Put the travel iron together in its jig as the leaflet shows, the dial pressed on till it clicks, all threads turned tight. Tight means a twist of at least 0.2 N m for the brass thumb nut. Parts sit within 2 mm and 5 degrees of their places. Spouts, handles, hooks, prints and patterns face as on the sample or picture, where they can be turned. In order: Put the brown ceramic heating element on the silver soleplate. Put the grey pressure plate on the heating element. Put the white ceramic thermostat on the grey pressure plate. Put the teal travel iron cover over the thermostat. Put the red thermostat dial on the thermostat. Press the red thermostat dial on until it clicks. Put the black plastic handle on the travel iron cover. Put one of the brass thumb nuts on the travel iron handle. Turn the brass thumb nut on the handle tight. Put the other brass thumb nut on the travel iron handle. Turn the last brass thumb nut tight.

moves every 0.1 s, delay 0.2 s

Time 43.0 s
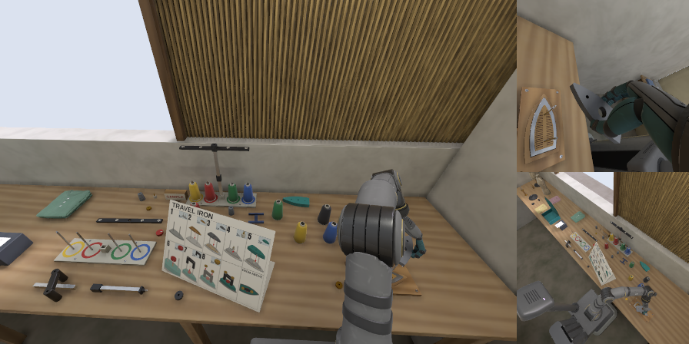C537 R614640338498600497560499420040t512526604i517578606m504580605e548572299

R512516511500543501500
R511541513500534500500
R509561513499524500500
R507568511500515500500
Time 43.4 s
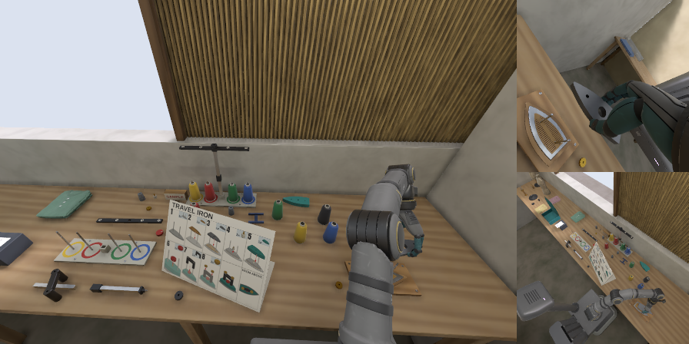C537 R618642341496600498513499401040t513526604i517578606m504580605e560586309

R504561507500509501500
R502546503
R501531501
R500517500
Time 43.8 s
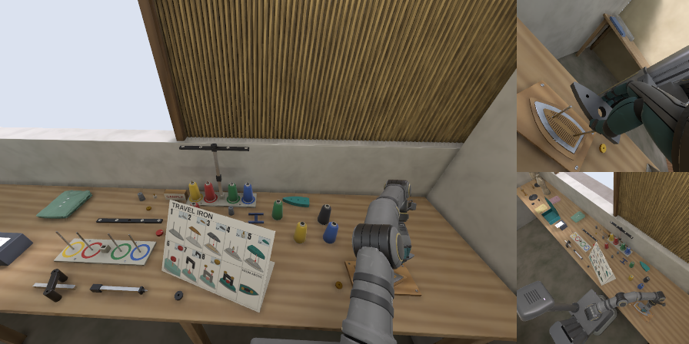C537 R619661344496600498496498400040t513526604i517578606m504580605e569603313

hold
hold
hold
R500500500
